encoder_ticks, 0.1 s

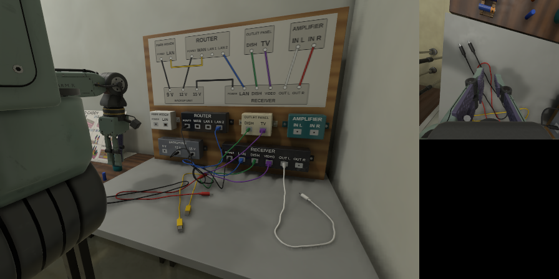R joints -90 106 83 104 -103 -94 -119, 612 300 911, -1 8 -100, 97 24 0, 21. Torso joints 610. Base. Camera 154 -213 1130, 90 35 -25, 35 -94 -2
1022,3255,2996,3236,875,976,695,21,610,0,0,2048

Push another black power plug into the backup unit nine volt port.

959,3236,3026,3282,903,982,503,21,609,0,0,2048
